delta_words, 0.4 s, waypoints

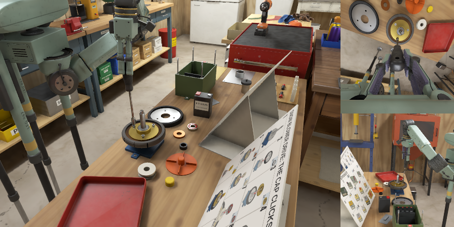R -140 280 737, -8 99 -7, -9 -8 -99, 31. Base. Camera 570, -1 53 85, 100 2 0

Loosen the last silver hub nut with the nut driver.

R left 1 up 1 near 2 tipaway 2 cw 54 tipright 5 close 9 B500500500
